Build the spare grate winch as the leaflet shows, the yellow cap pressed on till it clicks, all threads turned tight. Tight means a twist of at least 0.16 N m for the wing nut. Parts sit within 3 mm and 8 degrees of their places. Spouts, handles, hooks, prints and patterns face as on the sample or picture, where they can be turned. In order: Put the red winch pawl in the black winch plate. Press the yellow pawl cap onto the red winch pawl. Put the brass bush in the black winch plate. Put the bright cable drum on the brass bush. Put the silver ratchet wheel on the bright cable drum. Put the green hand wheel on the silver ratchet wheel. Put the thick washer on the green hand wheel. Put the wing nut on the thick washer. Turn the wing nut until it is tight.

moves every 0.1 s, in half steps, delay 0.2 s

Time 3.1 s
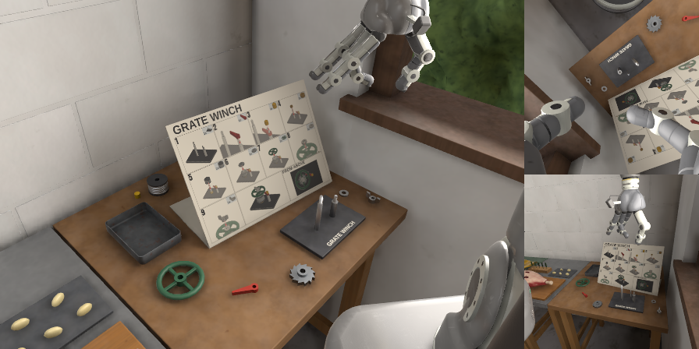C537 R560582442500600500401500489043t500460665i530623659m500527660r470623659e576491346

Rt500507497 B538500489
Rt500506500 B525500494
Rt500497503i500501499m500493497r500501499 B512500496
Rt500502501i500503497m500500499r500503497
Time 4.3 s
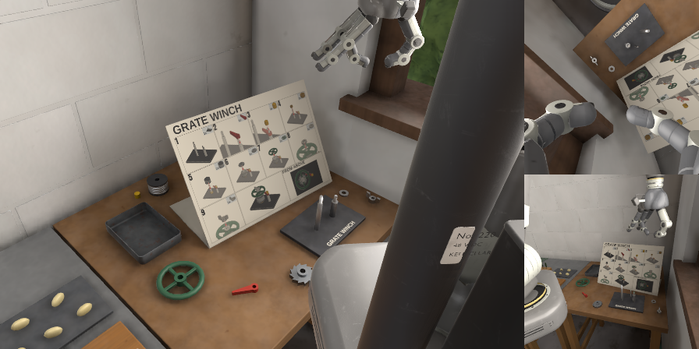C537 R561583457500600500400500499033t500471658i530622659m500527660r470622659e575490362

R458566451500532500500
R454570449500536500500
R454568449500536500500
R454566449501536502500
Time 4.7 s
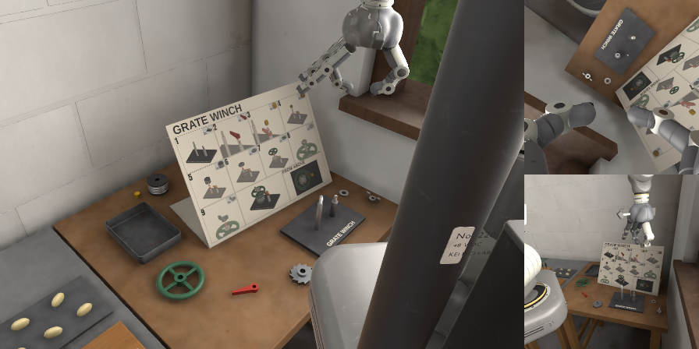C537 R551597447501600500403501523034t500470658i530622659m500528660r470622659e571489359

R454566446501536502500
R454566446500536500500
R454568449500536500500
R454568449501534502500
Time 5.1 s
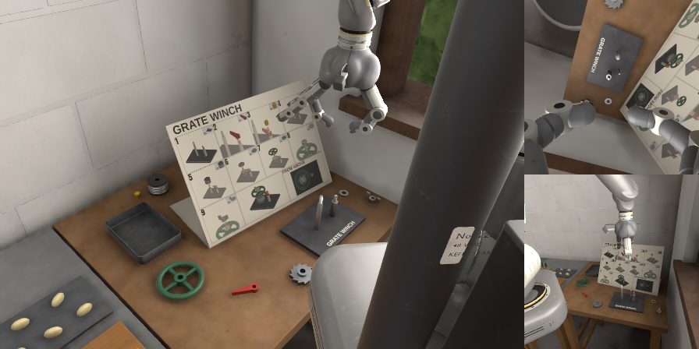C537 R541612436501600500413501549034t500470658i530622659m500528660r470622659e568489358

R454568449501536502500
R454566449500536500500
R454568449498536501500
R454568449499536503500
